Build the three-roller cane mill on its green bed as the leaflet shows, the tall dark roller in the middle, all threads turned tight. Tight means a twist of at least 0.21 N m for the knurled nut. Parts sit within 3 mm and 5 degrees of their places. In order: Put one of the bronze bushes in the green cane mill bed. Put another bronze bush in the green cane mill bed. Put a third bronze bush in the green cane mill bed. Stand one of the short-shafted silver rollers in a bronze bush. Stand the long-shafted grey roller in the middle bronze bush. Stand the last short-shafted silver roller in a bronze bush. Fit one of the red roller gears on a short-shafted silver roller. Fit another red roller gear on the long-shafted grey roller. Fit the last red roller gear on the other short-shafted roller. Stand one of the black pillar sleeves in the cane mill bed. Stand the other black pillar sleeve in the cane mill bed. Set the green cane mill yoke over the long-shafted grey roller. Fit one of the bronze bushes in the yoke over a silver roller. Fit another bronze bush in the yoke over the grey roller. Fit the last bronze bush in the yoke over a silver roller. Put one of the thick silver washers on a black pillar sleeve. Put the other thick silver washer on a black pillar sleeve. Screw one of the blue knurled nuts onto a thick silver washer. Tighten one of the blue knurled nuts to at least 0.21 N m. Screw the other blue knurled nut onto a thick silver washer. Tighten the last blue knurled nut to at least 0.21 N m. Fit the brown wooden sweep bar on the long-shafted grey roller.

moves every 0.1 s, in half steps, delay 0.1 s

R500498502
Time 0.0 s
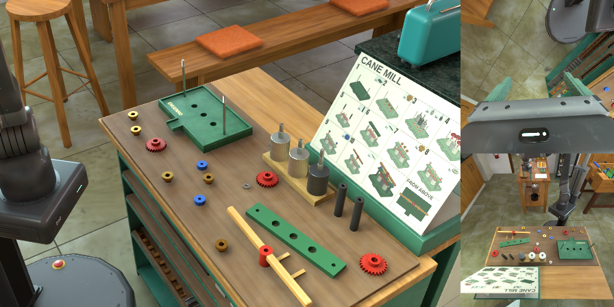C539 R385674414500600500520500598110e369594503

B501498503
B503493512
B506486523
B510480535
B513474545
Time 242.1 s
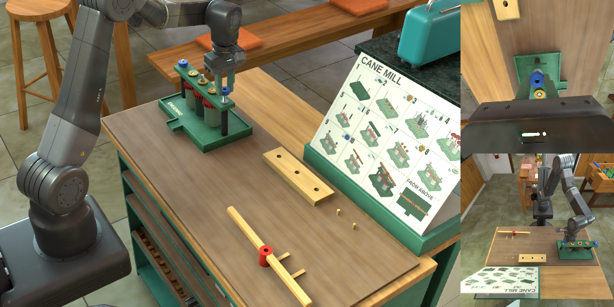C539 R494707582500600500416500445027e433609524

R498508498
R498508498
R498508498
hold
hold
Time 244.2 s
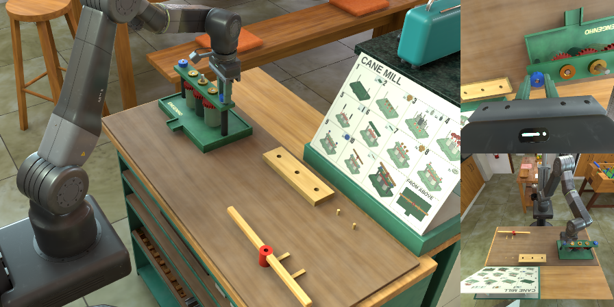C539 R494712582500600500474500596027e434610526

R498500498500612500500
R498500498500612500500
R498500498500610500500
R498500498500610500500
R498500498500612500500
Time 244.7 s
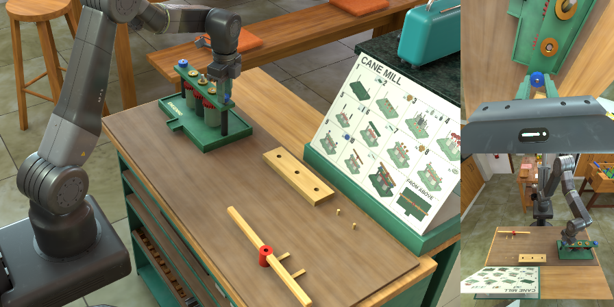C539 R494712582500600500569500572027e434610526

R498500498500612500500
R498500498500612500500
R500500498500612500500
R500500498500604500500
R500500498500566500500
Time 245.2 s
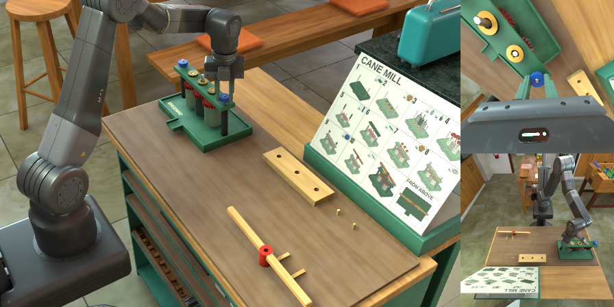C539 R494712582500600500597500478027e434610526

R500500498500526500500
hold
hold
R500502498500498500510
hold
hold
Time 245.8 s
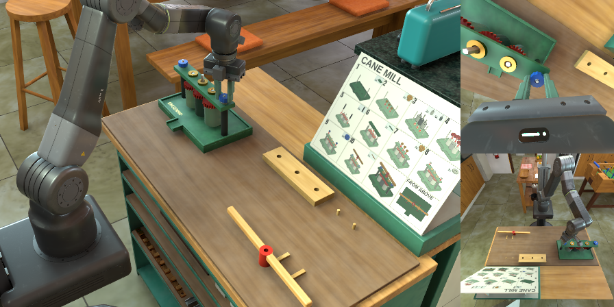C539 R494712582500600500591500458027e434610526

hold
R498496498500492500500
R498496498500456500500
R498498498500416500500
R498498498500398500500
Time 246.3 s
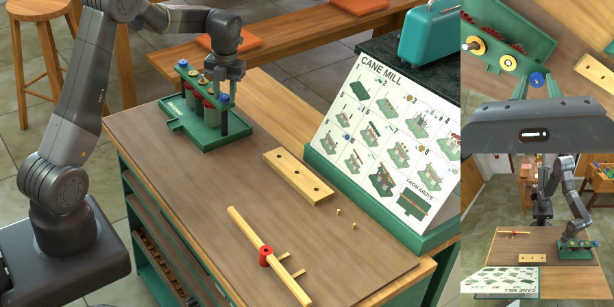C539 R494712582500600499598500479037e434610526

R498498498500396500500
R498498498500394500500
R500498498500394500500
R500498498502394500500
R500498498502394500500
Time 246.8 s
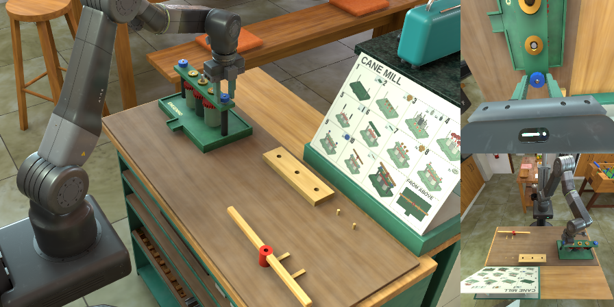C539 R494712582500600500565500576037e434610526

R498498498500394500500
R498498498500394500500
R498498498500394500500
R500498498500396500500
R500498498500394500500
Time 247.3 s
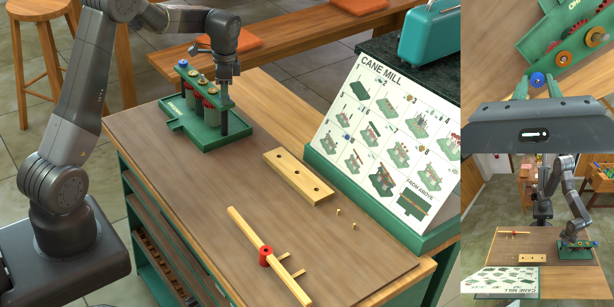C539 R494712582500600500482500598037e434610526

R498498498500394500500
R498498498500394500500
R498498498500394500500
R500500498500394500500
R498498498500396500500
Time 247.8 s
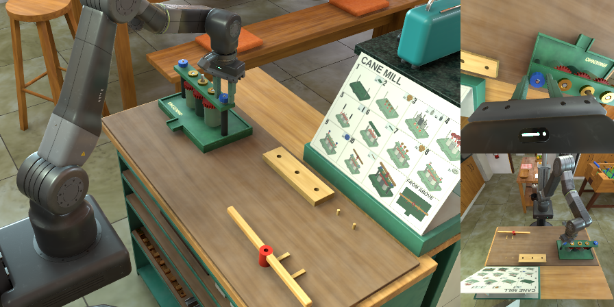C539 R494712582500600500408500539037e434610526

R498498498500396500500
R498498498500394500500
R500498498500394500500
R500498498500394500500
R498498498500394500500
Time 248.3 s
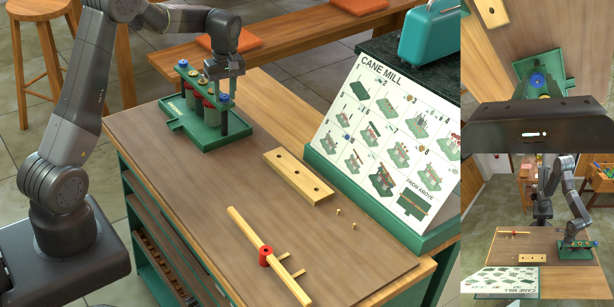C539 R494712582500600500416500446037e434610526

R498498498502394500500
R498498498502394500500
R498498496500394500500
R498498498500394500500
R500498498500402500500
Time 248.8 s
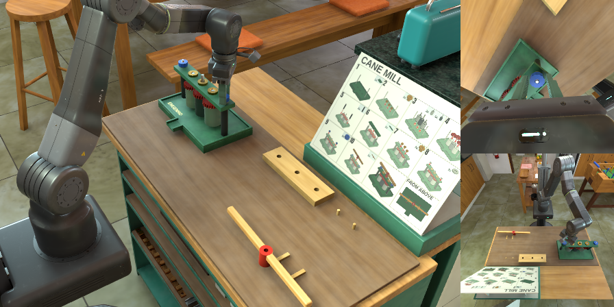C539 R494712582499600500499500400037e434610526

R500500498500438500500
hold
hold
R498498498502500500463
hold
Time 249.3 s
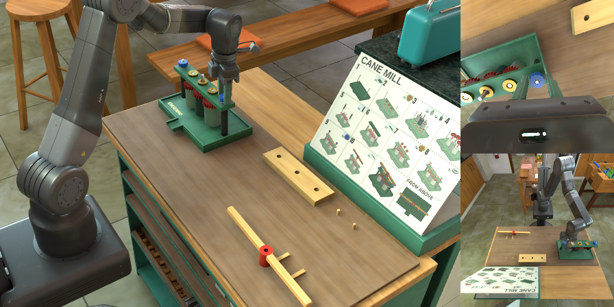C539 R494712582499600499535500406037e434610526

hold
hold
R500498498500508498500
R500498498500544498500
R500498498500582500500
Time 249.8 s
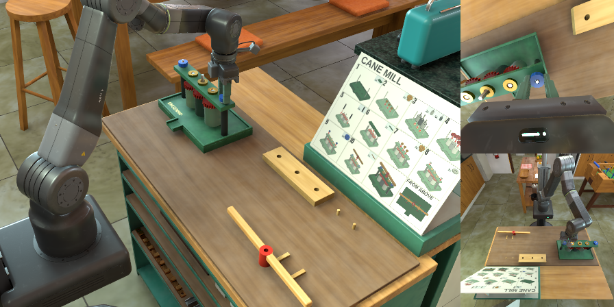C539 R494712582500600500530500405027e434610526

R498498498500602500500
R498498498500606500500
R498498498500606500500
R500498498500606500500
R500498498500606500500
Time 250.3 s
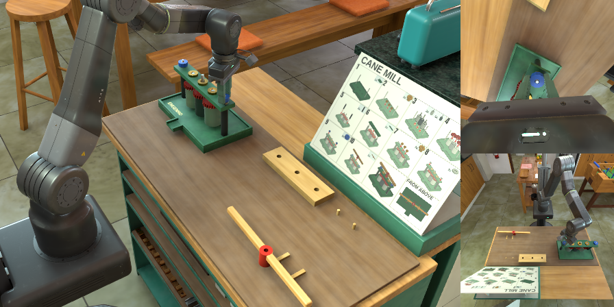C539 R494712582500600500441500420027e434610526

R500498498500606500500
R500498498500606500500
R500498498500606500500
R500498498500604500500
R500498498500604500500
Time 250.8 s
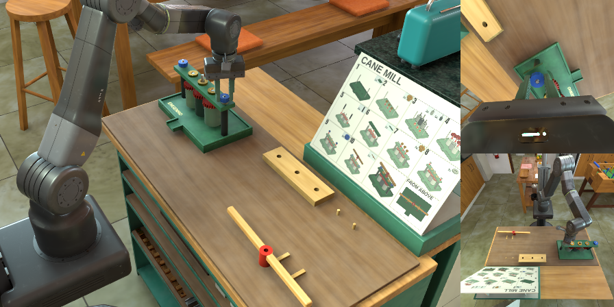C539 R494712582500600500400500505027e434610526

R500498498500606500500
R500498498500606500500
R500498498500606500500
R500498498500606500500
R500498498500606500500
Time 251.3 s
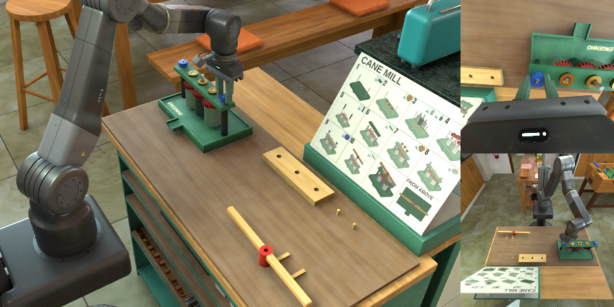C539 R494712582500600500448500585027e434610526

R500498498500606500500
R500498498500606500500
R500498498500606500500
R500498498500606500500
R500498498500606500500
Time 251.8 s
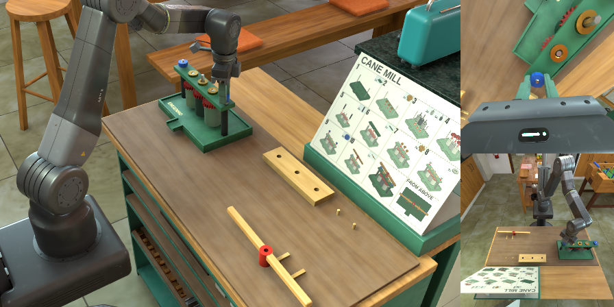C539 R494712582500600500542500591027e434610526

R500498498500606500500
R500498498500606500500
R500498498500606500500
R500498498500606500500
R500498498500604500500
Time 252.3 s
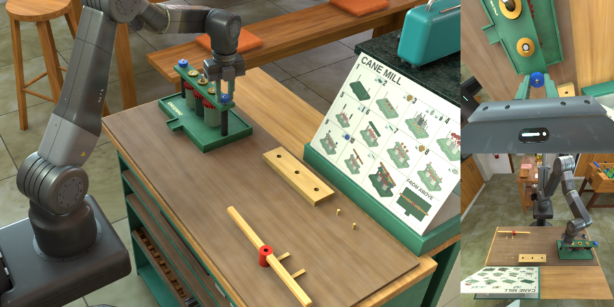C539 R494712582500600500599500515027e434610526

R500498498500598500500
R500498498500562500500
R500498498500524500500
hold
hold
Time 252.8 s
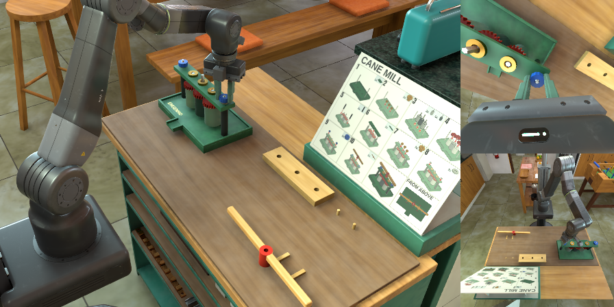C539 R494712582500600500591500459027e434610526

R500498498500498500510
hold
hold
hold
R497498496500492500500
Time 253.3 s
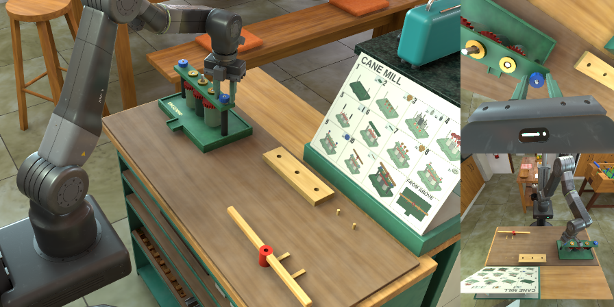C539 R494712582500600500591500459037e434610526

R497498496500456500500
R498498498500418500500
R500498500500398500500
R500498498500394500500
R498498498500394500500
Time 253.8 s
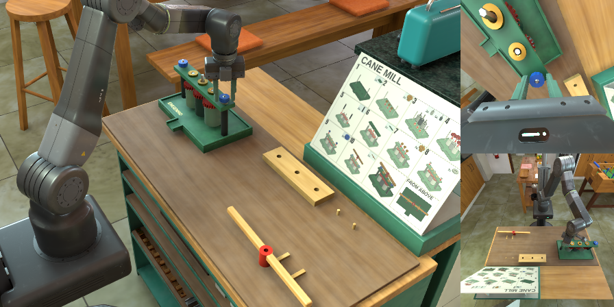C539 R494712582500600499596500528037e434610526

R498498498500394500500
R498498498502394500500
R500500498502394500500
R500498498500394500500
R498498498500394500500
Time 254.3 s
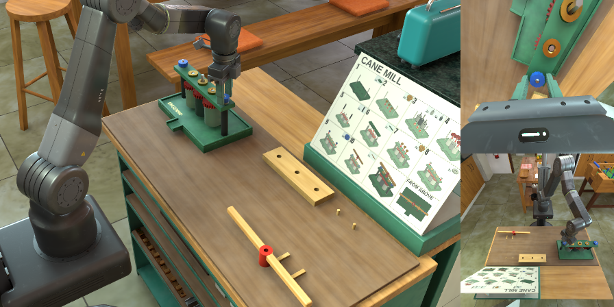C539 R494712582500600500520500598037e434610526

R498498498500394500500
R498498498500396500500
R500500498500396500500
R500500498500394500500
R498498498500394500500
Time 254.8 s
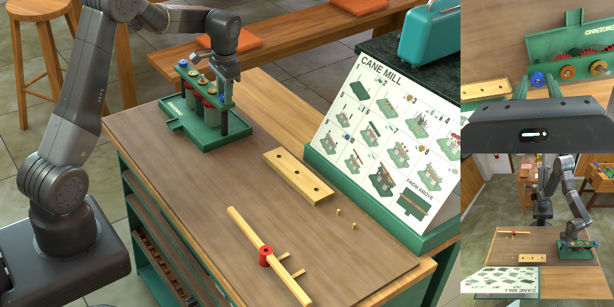C539 R494713582500600500437500578037e434610526

R498498498500394500500
R498498498500394500500
R500498498500394500500
R498498498500394500500
R498498498500394500500
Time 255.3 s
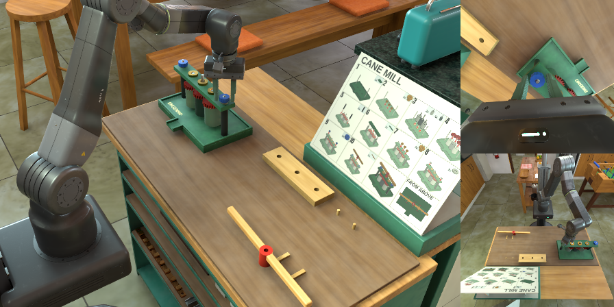C539 R494712582500600500400500491037e434610526

R498498498500394500500
R500498498500394500500
R500500498502396500500
R498498498502396500500
R498498496500394500500
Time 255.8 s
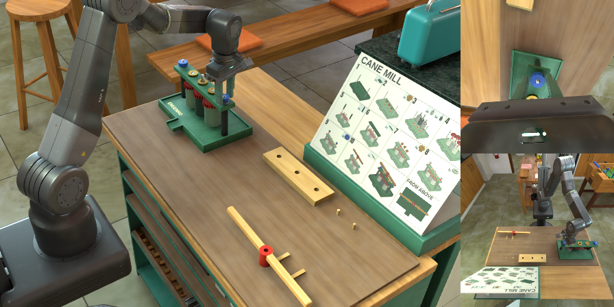C539 R494712582499600500452500412037e434610526

R498498498500394498500
R498500498500394500500
R498498498500402500500
R500498498500438500500
hold
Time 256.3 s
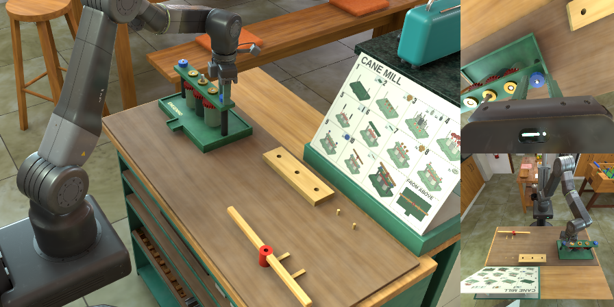C539 R494712582500600499534500406037e434610526

R498498498502496500500
R498498498502500500463
hold
hold
hold
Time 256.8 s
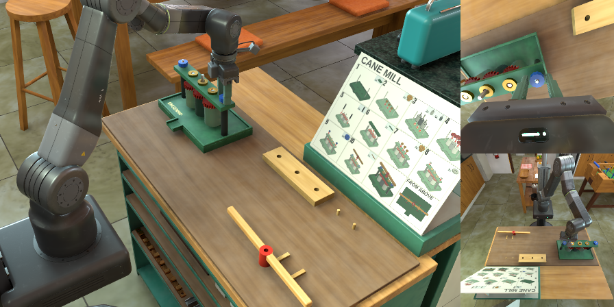C539 R494712582500600500536500407027e434610526

hold
hold
R500498498500506500500
R500500498500544500500
R500500498500584500500
R500500498500602500500
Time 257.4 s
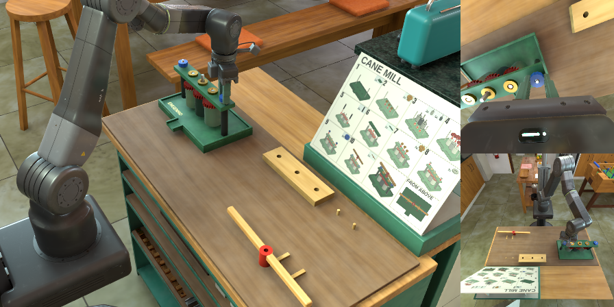C539 R494712582499600500505500400027e434610526

R500500498500606500500
R500500498500606500500
R500500498500606500500
R500500498500606500500
R500500498500606500500
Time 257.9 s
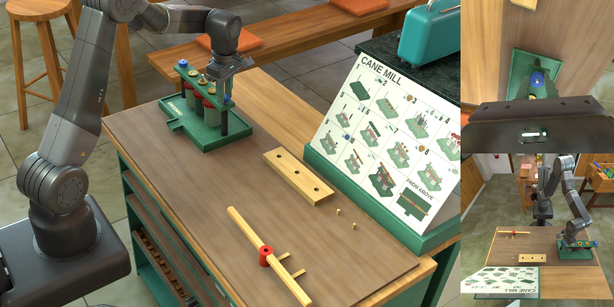C539 R494712582500600500426500432027e434610526

R500500498500606500500
R500500498500606500500
R500500498500606500500
R498498498500606500500
R498498498500604500500
